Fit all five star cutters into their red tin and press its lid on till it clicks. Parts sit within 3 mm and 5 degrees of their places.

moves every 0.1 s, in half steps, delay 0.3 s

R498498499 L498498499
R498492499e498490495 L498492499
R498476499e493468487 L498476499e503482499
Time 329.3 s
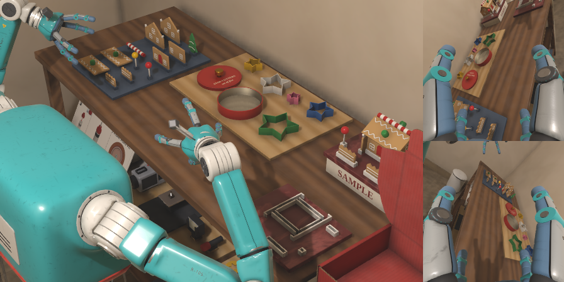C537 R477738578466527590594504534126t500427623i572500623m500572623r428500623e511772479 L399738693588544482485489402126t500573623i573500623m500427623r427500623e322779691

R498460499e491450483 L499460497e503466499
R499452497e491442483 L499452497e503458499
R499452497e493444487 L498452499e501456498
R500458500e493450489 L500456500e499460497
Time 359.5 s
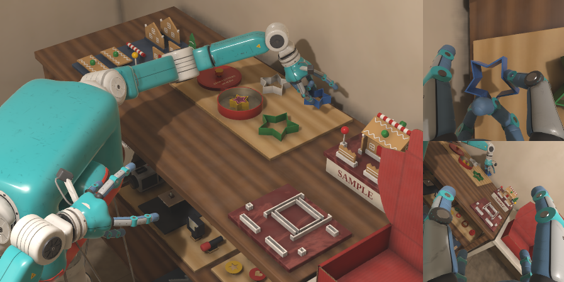C537 R449724503559527576578504438126t500427623i572500623m500572623r428500623e378754422 L563785690552585488477500403040t500527624i573500623m500474624r517500579e467760693

L425500511499462502500e437508526
L428500510499462502500e443510520
L430500511500462500500e447512516
L430502511500462500500e449512513
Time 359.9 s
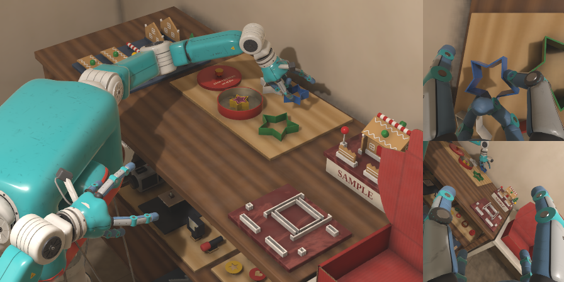C537 R449724503559527576579504438126t500427623i572500623m500572623r428500623e378754422 L546785693554584501502500400040t500527624i573500623m500474624r517500579e451759703

L427502512499462502500e451514509
L425500511499462502500e455514507
L418504511499464502500e450522504
L417506513500466500500
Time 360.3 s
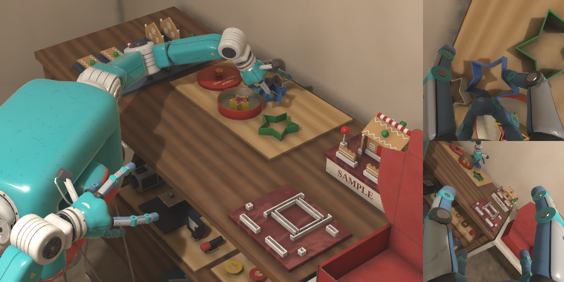C537 R449724503559527576578504438126t500427623i572500623m500572623r428500623e378754421 L530785695551584516531499405040t500527624i573500623m500474624r517500579e438762707

L431506512500476500500
L452506507500488500500
L476504502
hold
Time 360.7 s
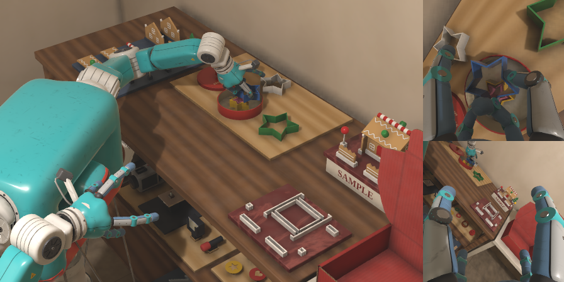C537 R449724503559527576579504438126t500427623i572500623m500572623r428500623e378754422 L513786698545584528555499416040t500527624i573500623m500474624r517500579e427766708

L500498500
hold
L500498500499500502500
L502506501
L502514501499500502500
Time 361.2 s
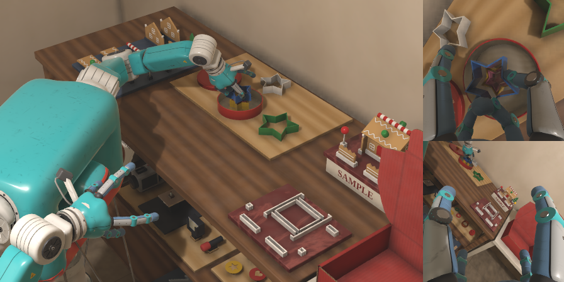C537 R449724503559527576578504438126t500427623i572500623m500572623r428500623e378754422 L508788699544584530557499418040t500527624i573500623m500474624r517500579e421768708

L500518500
L500518500
L499520502
L497520501
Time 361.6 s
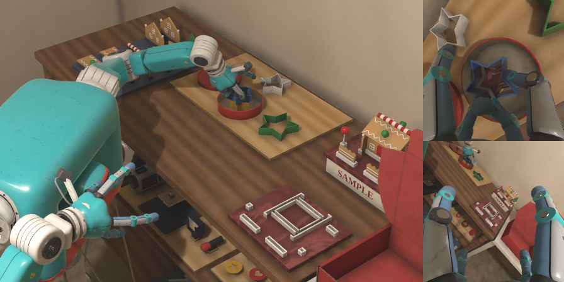C537 R449724503559527576578504438126t500427623i572500623m500572623r428500623e378754422 L508789699543585529557499418040t500527624i573500623m500474624r517500579e422768707

L498518499
L500514500
hold
hold
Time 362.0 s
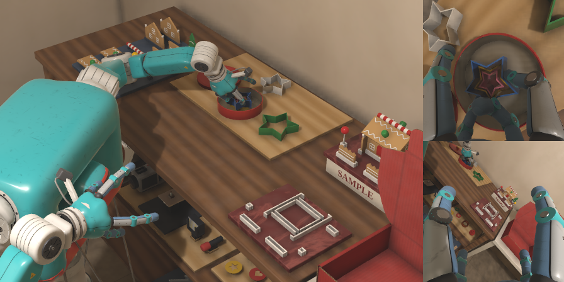C537 R449724503559527576578504438126t500427623i572500623m500572623r428500623e378754422 L508794699543585529557499418040t500527624i573500623m500474624r517500579e420770707

hold
Lt500517500m500489500
Lt500518499m500490500
Lt500518499m500489500
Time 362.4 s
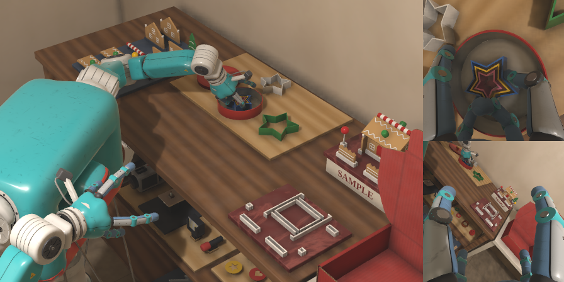C537 R449724503559527576578504438126t500427623i572500623m500572623r428500623e378754422 L508796699543585529557499418040t500527624i573500623m500474624r517500579e420771707

Lm500489500
Lt500500499m500492500
Lt500496500
hold
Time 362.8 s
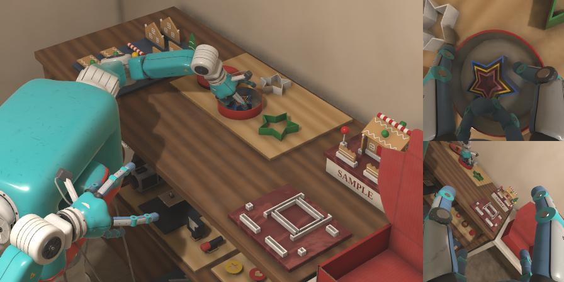C537 R449724503559527576578504438126t500427623i572500623m500572623r428500623e378754422 L508796699543585529557499418067t500545623i573500623m500465624r517500579e420771707

Lt500497501m500499500
hold
hold
hold
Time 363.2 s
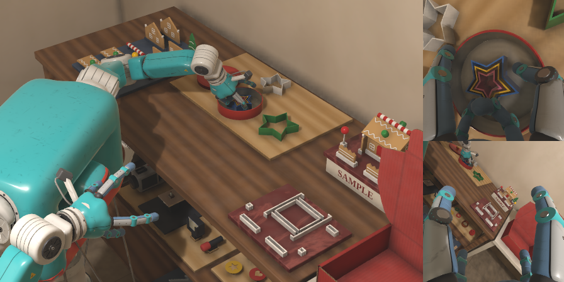C537 R449724503559527576578504438126t500427623i572500623m500572623r428500623e378754422 L508796699543585529557499418070t500542623i573500623m500458624r517500579e420771707

L499478502
L501458503
L508452509
L519458520500504500500
L535474536499514502500
L546490549501524503500
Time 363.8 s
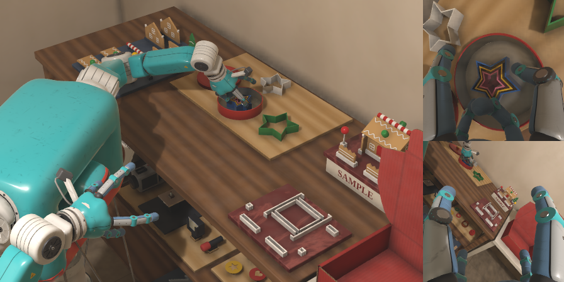C537 R449724503559527576578504438126t500427623i572500623m500572623r428500623e378754422 L509792699543585529557499418069t500541623i573500623m500458624r517500579e421769707

L549498555502530501500
L548502553500532500500
L547502552500534500500e524496498
L547504552500534500500
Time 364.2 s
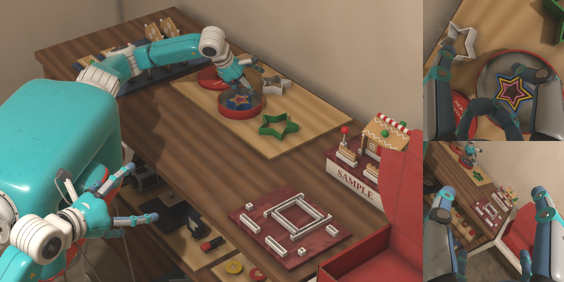C537 R449724503559527576578504438126t500427623i572500623m500572623r428500623e378754422 L516786706545586525549500413069t500541623i573500623m500458624r517500579e425765708

L549504551500534500500
L548502553500532500500
L540500543502524501500
L528500532503514499500
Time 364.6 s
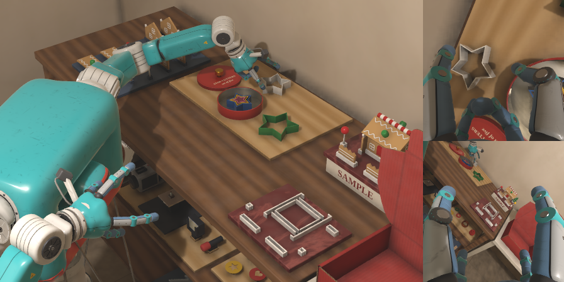C537 R449724503559527576578504438126t500427623i572500623m500572623r428500623e377754422 L527787718549586513525500403069t500541623i573500623m500458624r517500579e431762708

L513500517501506498500
L502498505500502500500
hold
hold
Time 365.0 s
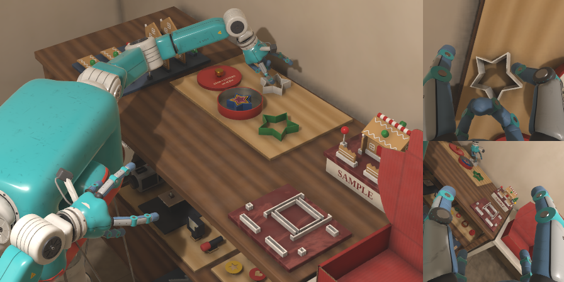C537 R449724503559527576578504438126t500427623i572500623m500572623r428500623e377754422 L536788727550586504507500400069t500541623i573500623m500458624r517500579e441759707

L500512500
L501524498
L499528497
L499528497501498498500
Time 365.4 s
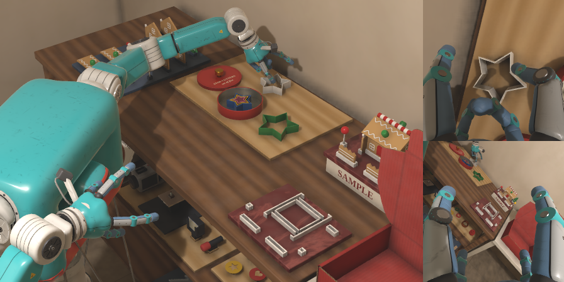C537 R449724503559527576578504438126t500427623i572500623m500572623r428500623e378754422 L536788728550586503506500400069t500541623i573500623m500458624r517500579e441758707

L498524499
L498516499
L500508500
hold
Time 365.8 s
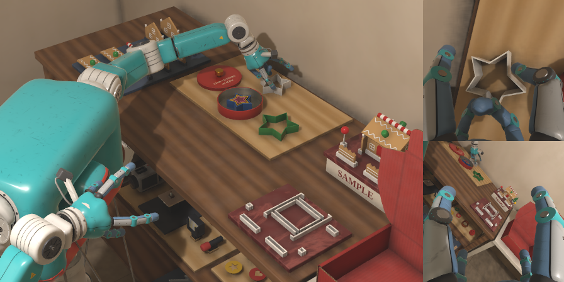C537 R449724503559527576578504438126t500427623i572500623m500572623r428500623e378754422 L536794727550586504507500400069t500541623i573500623m500458624r517500579e441761706

hold
hold
Lt500490500m500510500
hold
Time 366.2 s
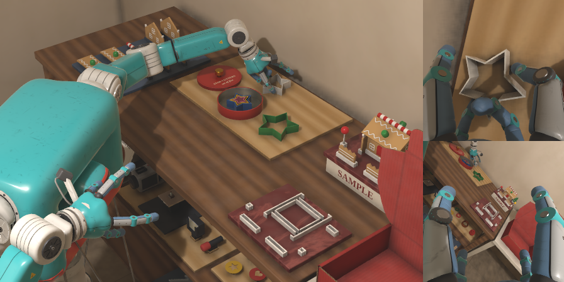C537 R449724503559527576578504438126t500427623i572500623m500572623r428500623e378754422 L536797727551586504507501400069t500541623i573500623m500458624r517500579e440763706

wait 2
Lt500498499m500504499
Lt500496498m500506498
Lt500495498m500508498
Lt500494498m500509497
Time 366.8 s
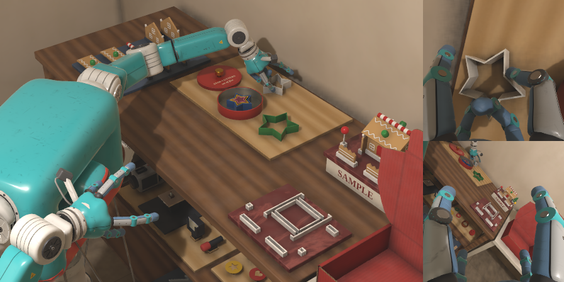C537 R449724503559527576578504438126t500427623i572500623m500572623r428500623e378754422 L536797727551586504507501400053t500533624i573500623m500466624r517500579e440763706

Lt500494499m500510497
Lt500493499m500511497
hold
hold
